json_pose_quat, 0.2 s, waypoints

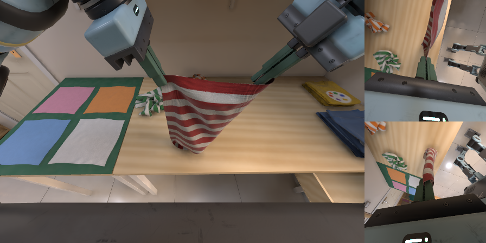R 413 -160 1164, 16 42 -89, -84 -42 -34, 2. L 414 45 1164, 15 -34 -93, -99 0 -16, 2. Base. Head 0 52. Camera 190 0 1304, 62 0 -78, 0 -100 0
{"right": {"position": [0.413, -0.160, 1.164], "rotation": [0.226, -0.842, 0.489, 0.039], "gripper": 0.002}, "left": {"position": [0.414, 0.045, 1.164], "rotation": [0.064, 0.683, -0.705, 0.178], "gripper": 0.002}, "base": [0.000, 0.000, 0.000], "head": [0.000, 0.899]}

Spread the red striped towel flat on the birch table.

{"right": {"position": [0.413, -0.162, 1.164], "rotation": [0.225, -0.801, 0.552, 0.055], "gripper": 0.000}, "left": {"gripper": 0.003}}
